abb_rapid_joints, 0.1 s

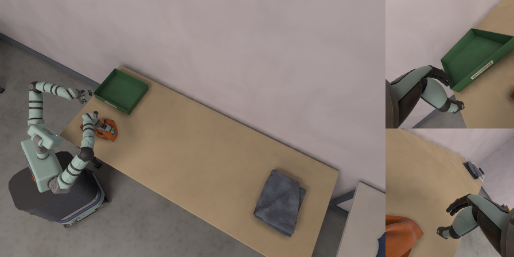R joints 149 34 -106 89 140 -116 163, 560 -22 954, -1 0 -100, 64 -77 -1, 39, tips 13 14 104, 18 66 105, 4 67 105. L joints 135 88 -88 115 121 -116 123, 550 294 1001, -1 0 -100, -84 -55 1, 50, tips 13 -8 104, 18 -70 105, 4 -71 105. Torso joints 92. Base. Camera 572 -1040 2741, 26 36 -90, 83 -55 2
T_ROB_R: MoveAbsJ [148.6,34.3,-105.7,88.5,140.2,-115.7,163.1], vmax, fine, tool0;
T_ROB_R: g_MoveTo 39.5;
T_ROB_R: Set_thumb [12.8,14.2,104.4];
T_ROB_R: Set_index [17.5,65.6,105.2];
T_ROB_R: Set_middle [3.8,67.0,105.0];
T_ROB_L: MoveAbsJ [135.0,88.5,-87.9,114.7,120.8,-116.0,123.3], vmax, fine, tool0;
T_ROB_L: g_MoveTo 49.6;
T_ROB_L: Set_thumb [12.8,-8.2,104.2];
T_ROB_L: Set_index [18.1,-70.1,105.1];
T_ROB_L: Set_middle [3.7,-70.6,105.4];
Set_torso [91.9];
Set_base [0.0,0.0,0.0];

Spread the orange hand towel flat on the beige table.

T_ROB_R: MoveAbsJ [145.8,33.7,-106.2,90.2,137.0,-112.2,164.8], vmax, fine, tool0;
T_ROB_R: g_MoveTo 24.2;
T_ROB_R: Set_thumb [13.3,21.6,103.4];
T_ROB_R: Set_index [17.5,59.8,104.7];
T_ROB_R: Set_middle [3.8,62.7,104.5];
T_ROB_L: g_MoveTo 49.5;
T_ROB_L: Set_thumb [13.1,-8.4,104.2];
T_ROB_L: Set_index [18.1,-70.3,105.1];
T_ROB_L: Set_middle [3.7,-70.8,105.4];
Set_base [-0.1,0.2,0.0];
